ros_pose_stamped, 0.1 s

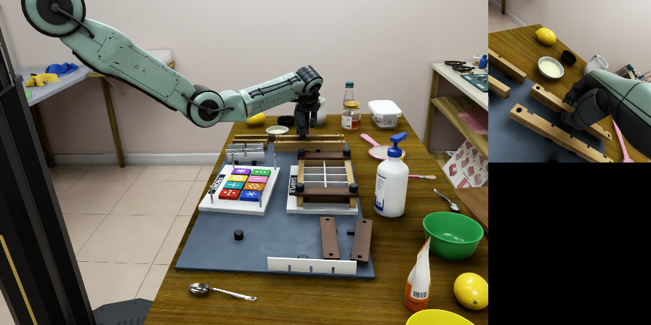R 721 297 42, 0 0 -100, 33 94 0, 13, tips 20 39 149, 31 71 150, 8 71 150, -14 48 80. Base. Camera 306 -961 577, 14 89 -43, 98 -19 -7
pose: {position: {x: 0.7213, y: 0.2971, z: 0.0424}, orientation: {x: 0.169, y: 0.986, z: -0.001, w: 0.002}}
gripper: {position: 0.0134}
thumb: {thumb_x: 0.0196, thumb_y: 0.0389, thumb_z: 0.1492}
index: {index_x: 0.0310, index_y: 0.0713, index_z: 0.1501}
middle: {middle_x: 0.0085, middle_y: 0.0713, middle_z: 0.1502}
ring: {ring_x: -0.0136, ring_y: 0.0483, ring_z: 0.0798}
base: {forward: 0.0000, left: 0.0000, turn_left: 0.000}

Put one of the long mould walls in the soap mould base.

pose: {position: {x: 0.7214, y: 0.2966, z: 0.0591}, orientation: {x: 0.169, y: 0.986, z: -0.001, w: 0.002}}
gripper: {position: 0.0000}
thumb: {thumb_x: 0.0206, thumb_y: 0.0529, thumb_z: 0.1447}
index: {index_x: 0.0299, index_y: 0.0658, index_z: 0.1482}
middle: {middle_x: 0.0075, middle_y: 0.0638, middle_z: 0.1472}
ring: {ring_x: -0.0136, ring_y: 0.0483, ring_z: 0.0758}
base: {forward: 0.0001, left: 0.0000, turn_left: 0.000}
